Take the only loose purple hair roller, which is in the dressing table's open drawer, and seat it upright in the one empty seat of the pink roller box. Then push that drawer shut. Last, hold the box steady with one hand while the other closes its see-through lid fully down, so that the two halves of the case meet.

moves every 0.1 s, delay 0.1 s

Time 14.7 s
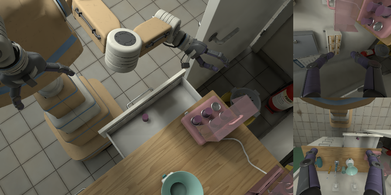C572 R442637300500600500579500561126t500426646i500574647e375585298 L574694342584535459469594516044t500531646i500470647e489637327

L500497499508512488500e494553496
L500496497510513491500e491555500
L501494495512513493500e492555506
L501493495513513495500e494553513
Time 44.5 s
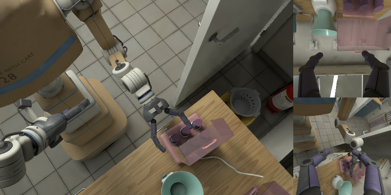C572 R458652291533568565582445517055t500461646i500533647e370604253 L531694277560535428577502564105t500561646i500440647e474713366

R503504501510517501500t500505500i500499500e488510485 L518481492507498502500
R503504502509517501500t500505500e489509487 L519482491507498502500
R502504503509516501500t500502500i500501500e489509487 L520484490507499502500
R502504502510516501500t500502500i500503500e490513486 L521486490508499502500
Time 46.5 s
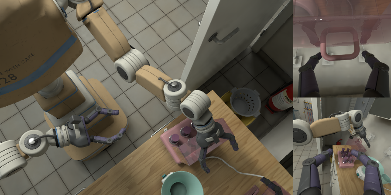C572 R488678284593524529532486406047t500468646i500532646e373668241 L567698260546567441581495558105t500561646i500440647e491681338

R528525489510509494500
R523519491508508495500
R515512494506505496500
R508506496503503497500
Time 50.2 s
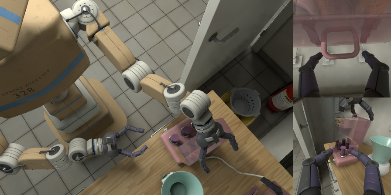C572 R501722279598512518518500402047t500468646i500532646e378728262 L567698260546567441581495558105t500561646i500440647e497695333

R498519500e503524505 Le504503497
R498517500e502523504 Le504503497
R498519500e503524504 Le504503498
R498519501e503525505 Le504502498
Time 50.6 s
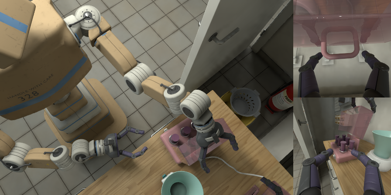C572 R501731279598512518518500402047t500468646i500532646e378738265 L567698260546567441581496558105t500561646i500440647e498698332

R498519501e503525505 L498498501e503502498
R499516500e504523504 Le503501498
R499516500e504523504 Le502501498
R498514500e504521504 Le502500499
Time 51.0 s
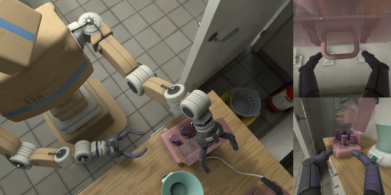C572 R501739279598512518518500402047t500468646i500532646e379749267 L567698260545567441581496558105t500561646i500440647e500699331

R498512501e503517504 Le502500500
R498510501e503514505 L498499501e501500500
R499509500e503512505 Le501499500
R499508500e503510504 Le501499500
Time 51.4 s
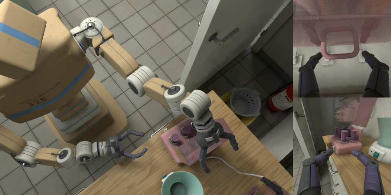C572 R501743279598512518518500402047t500468646i500532646e380755268 L567698260546567441581496558105t500561646i500440647e500700331

R499505500e503508504
R498503500e503506505 L497500501
Re502504505
L498499501
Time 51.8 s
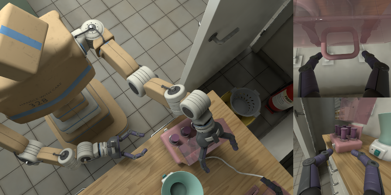C572 R501746279598512518518500402047t500468646i500532646e381759271 L567698260546567441581496558105t500561646i500440647e500701331

hold
hold
hold
Re500497494
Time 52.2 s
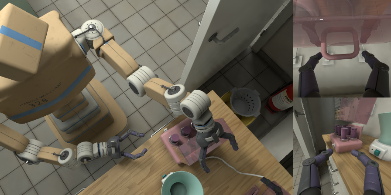C572 R501746279598512518518500402047t500468646i500532646e381759271 L567698260546567441581496558105t500561646i500440647e500701331

Re498492483
Re496487475
Re496484472
R498498501e497482472
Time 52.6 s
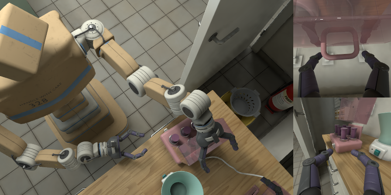C572 R501746279598512518518500402047t500468646i500532646e379755263 L567698260546567441581496558105t500561646i500440647e500701331

Re498480475
R500500501e501483483
R504502502e505489493
R510505503500501501500e511495504
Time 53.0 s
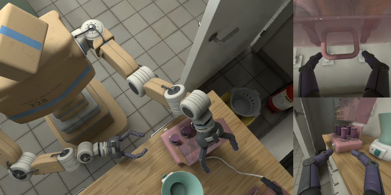C572 R502747279598512518518500402047t500468646i500532646e379749255 L567698260546567441581496558105t500561646i500440647e500701331

R517508505500501503500
R521511506500501503500
R522512506499502503500
R520511505
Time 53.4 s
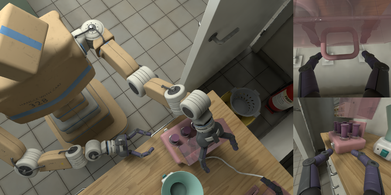C572 R511751281597516516516500401047t500468646i500532646e387747261 L567698260546567441581496558105t500561646i500440647e500701331

R517508504500501501500
R514506503500501501500e516488510
R513504502
R509502502
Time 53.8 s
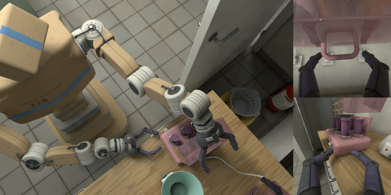C572 R517755282597517515515500401047t500468646i500532646e392744265 L567698260546567441581495558105t500561646i500440647e500701331

R503501502e507491502
Re504490496
R500499499t500511500i500489500
R503500501i500488500e508492503
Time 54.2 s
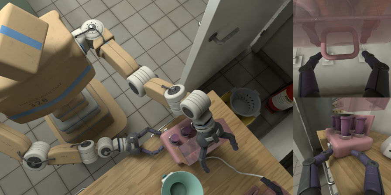C572 R520756282597517514515500401044t500470646i500530646e395740266 L567698260546567441581495558105t500561646i500440647e500701331

R504500502t500508500i500488500e508492505
Rt500499500i500492500
Rt500500499i500500499
Ri500501499
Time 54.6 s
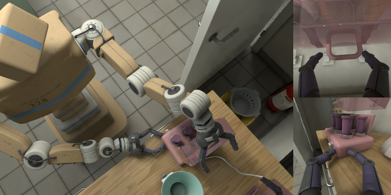C572 R521756282597517514515500401030t500474646i500521647e396738266 L567698260546567441581496558105t500561646i500440647e500701331

Rt500505499i500499499
hold
Rt500503500
L498501501
R499498500 L499503501
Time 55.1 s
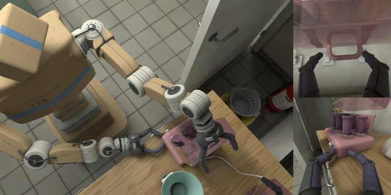C572 R521756283597518515515500401028t500477646i500521646e397738267 L567698260546567441581496558105t500561646i500440647e500701331

L500507502500500501500
L501509503
L501508504
L500505503500499500500
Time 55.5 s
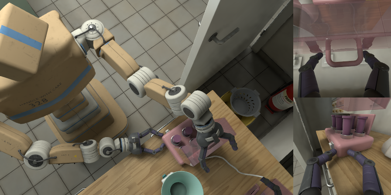C572 R521756283597518514515500401027t500478646i500521646e397738267 L568701261545567441581496558105t500561646i500440647e501703331

hold
L498500501
hold
hold
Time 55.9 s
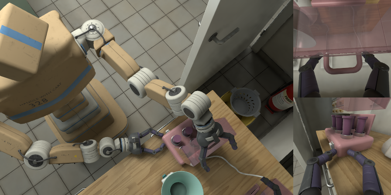C572 R521756283597517514515500401027t500478646i500521646e397738267 L568703261545567442581496559105t500561646i500440647e501705331

L496497504
L493496508499500499500
L490496513
L488497517498500499500
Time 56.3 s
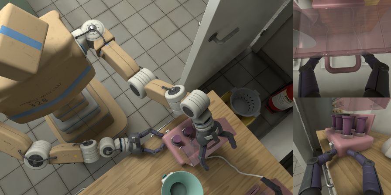C572 R522756283597517515515500401026t500478646i500521646e397738267 L567703263546567441581496559105t500561646i500440647e501707331

L486498521498499498500
L484500524498499497500
L482504525498500497500
L482507525497500497500i500500499
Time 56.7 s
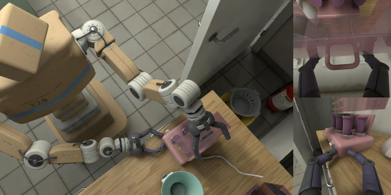C572 R521756283597518515515500401026t500478646i500520646e397738267 L562702271548563440580496560106t500561646i500439647e500718332

L483509524497499497500
L483511523497499498500i500501499
L484514521498499498500
Rt500503501i500497501 L485517521498499497500
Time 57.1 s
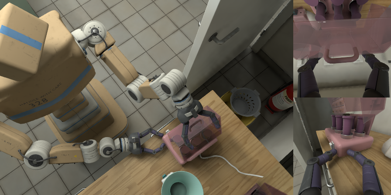C572 R522756283597518515515500401026t500478645i500520646e397738267 L555707282552558437579496561105t500561646i500440646e496734335

Rt500504501 L486519520497499497500
Rt500501501i500496501 L486520518497500497500i500500501e487531511
Rt500499500i500495500 L488521516497500497500
Rt500503499i500497499 L489520514497499498500
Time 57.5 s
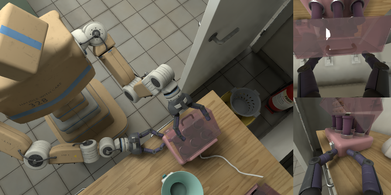C572 R521756283597518514515500401023t500479647i500519647e397738267 L549716290555552435578494562105t500561646i500440646e490748340

Rt500505499i500497499 L491517511497499498500
L493515509498499498500
L495512506
L496508504499500499500
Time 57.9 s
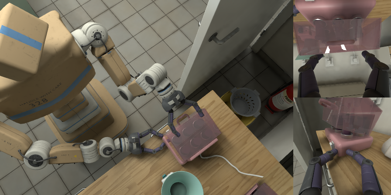C572 R521756283597518514515500401021t500481647i500518647e397738267 L546724295557548434577495563105t500561646i500440647e484756343

L497504502499500499500
hold
hold
hold
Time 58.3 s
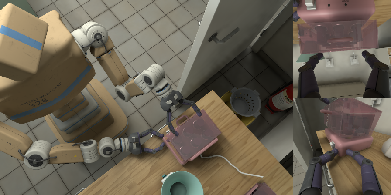C572 R521756283597518514515500401019t500482646i500518647e397738267 L546726295558547433577495563105t500561646i500440647e482758343

hold
Ri500497499
Rt500502499 L499498500
L499498499
hold
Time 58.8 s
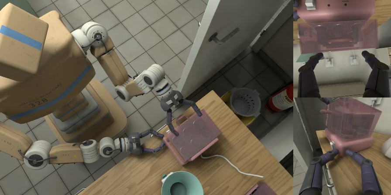C572 R521756283597518514515500401017t500483646i500516646e397738267 L546725295558547433577495563105t500561646i500440647e482757343

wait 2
L499499501
L499501501
L498502500
Rt500501500 L498502500
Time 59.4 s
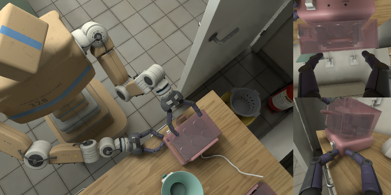C572 R521756283597518514515500401016t500484646i500516646e397738267 L546726295558547433577495563105t500561646i500440647e481758343

L498502500
L499502501
L499503501
Ri500499500 L499503500
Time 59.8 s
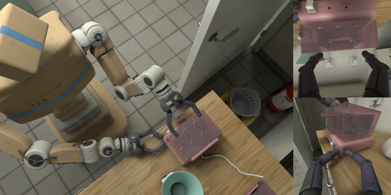C572 R521756283597518515515500401015t500484646i500515646e397738267 L546728295558547433577495563105t500561646i500440647e480759344

Rt500501500 L498503500
L498505500
Ri500499500 L499506500
L499507500
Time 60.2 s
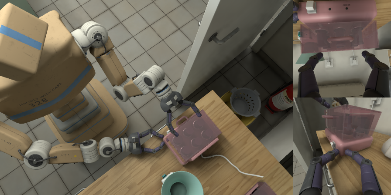C572 R521756283597517515515500401014t500485646i500515646e397738267 L546728295558546433577496564105t500561646i500440647e479759343

Rt500501500 L499508500
Ri500499500 L499509499
L499509499
L498509499
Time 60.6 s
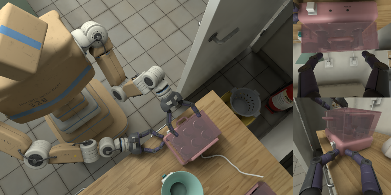C572 R521756283597517515515500401013t500485646i500515646e397738267 L546729295558545432577498564105t500561646i500440646e477760343

Rt500501500i500498500 L499499500500500500500
Li500499500
Li500499500
Rt500502499
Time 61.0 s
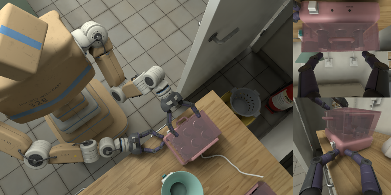C572 R521756283597518515515500401012t500485646i500514646e397738267 L546730295557545432577500564105t500561646i500440647e477760343

hold
hold
L498498500t500498500i500501500
Rt500499500i500501500 L498495500t500488500i500512500
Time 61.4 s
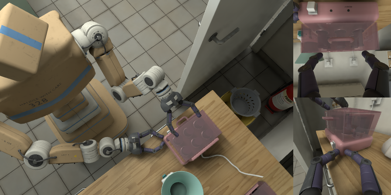C572 R521756283597518514515500401012t500485646i500514646e397738267 L546730295558545432577499564106t500561646i500439647e477760343

R498498500t500493500i500508500 L498492500t500492501i500512501
R495497500t500486500i500515500 L497487498501501498500t500482501i500527500
R490496500t500485500i500516500 L495484495503502496500t500473498i500541495
R483494499i500511500 L490486489507505493500t500503499i500499499
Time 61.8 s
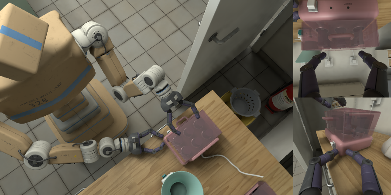C572 R521756283597518514515500401030t500476646i500522647e395739265 L546726295558545432577496563073t500547647i500458647e480758343

R477493497 L486490484509508490500t500510499
R471491496 L484493481511509488500t500510500i500481501
R469490496 L485494481511509488500t500503500i500489500
R467489496e475505478 L485494481511509488500
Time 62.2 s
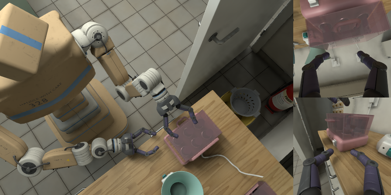C572 R511753281597518514514500401045t500469646i500530647e386743256 L541723288557547433581476553077t500548646i500455647e484756343

R467489496e474503479 L485494481511510488500
R467489496e475502481 L486496483511509488500
R468490496e475502483 L487498484511509489500
R471491497 L488500486512509489500
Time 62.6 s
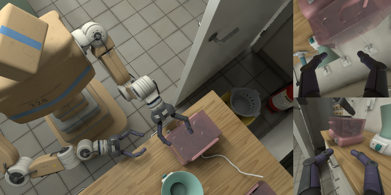C572 R497749279597518514514500401045t500469646i500530647e375745248 L535722280557548433581454536081t500549646i500452647e486754342

R475492497 L489501486512508489500
R482494498 L491503488512508489500
R489496499 L492505490512508489500
R494497500 L494507492513508489500
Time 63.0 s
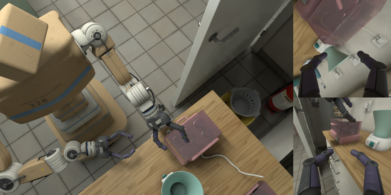C572 R488747278597518514515500401045t500469646i500530647e368745245 L531723274557551435576437517081t500549646i500452647e488753342

L495509493513508489500
L496511494513508489500
L496512495513507490500
L497512495513507490500
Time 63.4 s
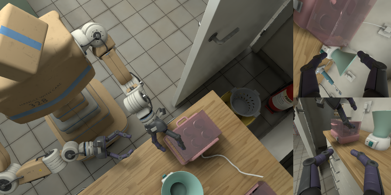C572 R487747278597518514515500401045t500469646i500530647e368745244 L530728271558554439565424495081t500549646i500452647e489752343

L497512495513507490500
L497513495514507489500
L497513496514507489500
L497513496514507489500
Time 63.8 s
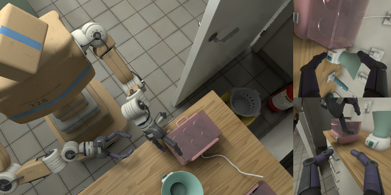C572 R487746278597517514515500401045t500469646i500530647e368745244 L529734269561557445551418473081t500549646i500452647e492752345

L497514496513507490500
L498518496510506492500
L499521498507504495500
L503517503
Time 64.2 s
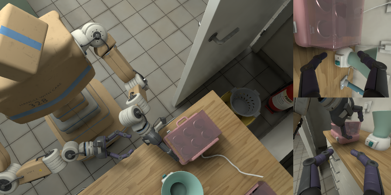C572 R487746278597517514515500401045t500469646i500530647e368745244 L528742267564557449537419455081t500549646i500452647e494752348

L507511509
L510504513
L514500515
L517498517
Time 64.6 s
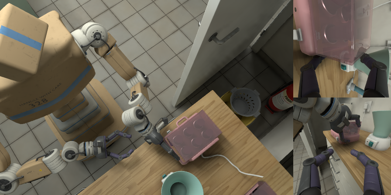C572 R487746278597517515515500401045t500469646i500530647e368745244 L532746271564558449536419453081t500549646i500452647e494755352

L519498519
L519498520
L519498520500500499500
L519498520
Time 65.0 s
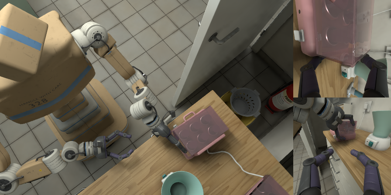C572 R487746278597517515515500401045t500469646i500530647e368745244 L539746277563558449536419453081t500549646i500451647e492758354

L520498521i500499500
L518499519
L515498517
L511498513
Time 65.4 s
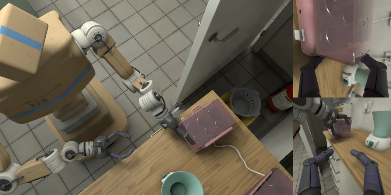C572 R487746278597517515515500401045t500469646i500530647e368745244 L547746285564558449535419453082t500550646i500451647e489761355

L507498508500500500500
L503498504t500500499
hold
hold
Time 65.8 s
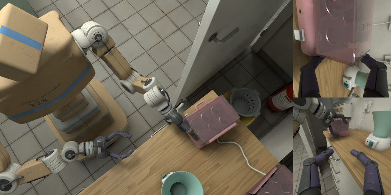C572 R487746278597517514515500401045t500469646i500530647e368745244 L551746289563558448535419453082t500549646i500451647e487761354

hold
L499498501
hold
L499498501
Lt500501501
